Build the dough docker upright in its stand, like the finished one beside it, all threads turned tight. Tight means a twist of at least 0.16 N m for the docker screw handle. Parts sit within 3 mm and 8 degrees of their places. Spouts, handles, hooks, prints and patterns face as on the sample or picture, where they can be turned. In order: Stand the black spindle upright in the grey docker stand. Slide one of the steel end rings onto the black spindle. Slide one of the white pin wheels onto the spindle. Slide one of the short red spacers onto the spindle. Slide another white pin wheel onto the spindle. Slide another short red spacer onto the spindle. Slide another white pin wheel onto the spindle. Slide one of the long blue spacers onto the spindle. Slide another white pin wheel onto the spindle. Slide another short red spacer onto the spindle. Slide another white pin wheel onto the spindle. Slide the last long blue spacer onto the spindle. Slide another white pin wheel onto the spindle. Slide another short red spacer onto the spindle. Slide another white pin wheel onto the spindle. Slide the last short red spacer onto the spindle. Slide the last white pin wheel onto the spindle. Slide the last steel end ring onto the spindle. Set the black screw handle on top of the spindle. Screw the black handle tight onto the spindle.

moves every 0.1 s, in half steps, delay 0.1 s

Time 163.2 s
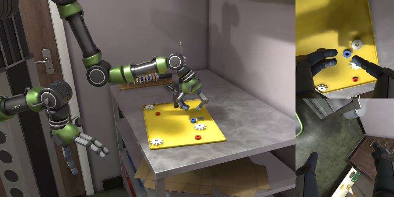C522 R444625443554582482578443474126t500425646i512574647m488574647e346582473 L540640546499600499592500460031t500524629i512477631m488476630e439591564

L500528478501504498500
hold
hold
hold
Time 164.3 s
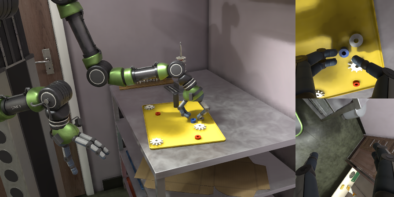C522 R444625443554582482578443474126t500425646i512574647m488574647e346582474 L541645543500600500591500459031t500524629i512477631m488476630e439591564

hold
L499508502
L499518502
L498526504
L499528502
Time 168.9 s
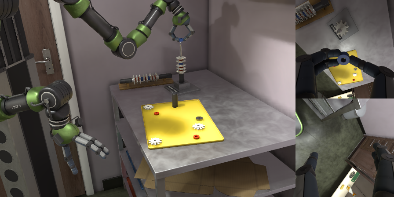C522 R444625443554582482578443475126t500425646i512574647m488574647e346582474 L539578638500600500596500471016t500516627i512483630m488483630e465572603

L496486538501498498500
L496492516
hold
hold
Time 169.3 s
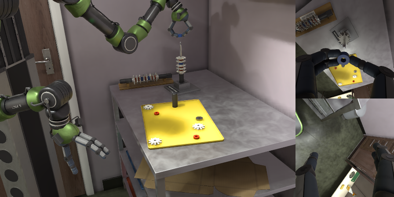C522 R444625443554582482578443475126t500425646i512574647m488574647e346582474 L539575647500600500596500472016t500516627i512483630m488483630e466568608

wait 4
L497496496
hold
hold
hold
L500506504
L501516512
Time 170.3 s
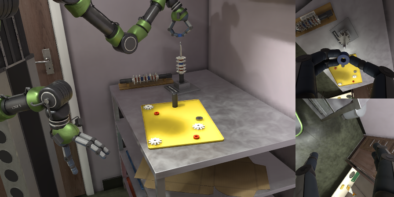C522 R444625443554582482578443475126t500425646i512574647m488574647e346582474 L539575647500600500596500472016t500516627i512483630m488483630e466568608

L501528512
L499534506
L497532501i500505498m500503500
L498528499
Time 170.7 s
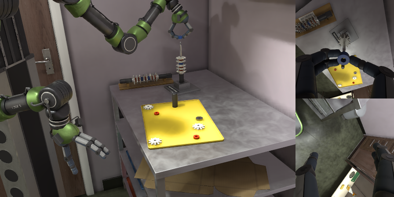C522 R444625443554582482578443475126t500425646i512574647m488574647e346582474 L539579649500600500596500472016t500516627i512483630m488483630e465570608

L498526499
L498528499500500500500
L497534496497500501500t500497500i500504498
L499538497492500503500
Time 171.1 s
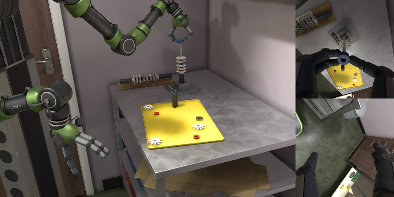C522 R444625443554582482578443475126t500425646i512574647m488574647e346582474 L539584649500600500596500472015t500516627i512484630m488483630e463571607

L498544499481500506500
L498548499470500510500
L497550501462500510500
L496550498458500512500
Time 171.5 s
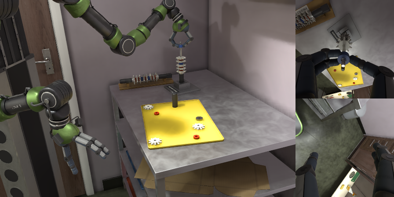C522 R444625443554582482578443475126t500425646i512574647m488574647e346582474 L539592649496599489596501472016t500516628i512484630m488483631e464569609

L496546498459500511500t500498499i500503498m500502499
L496542498464500509500
L496534498475500505500
L496526498i500502499m500501499
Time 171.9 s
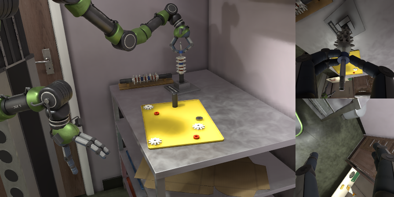C522 R444625443554582482578443475126t500425646i512574647m488574647e346582474 L539599648490594468596500472015t500516629i512484629m488483631e465565614

L496514498t500499500i500501500
Lt500501500i500499501m500499500
L496502500t500502500i500497501m500498500
Lt500504500i500496500m500496500
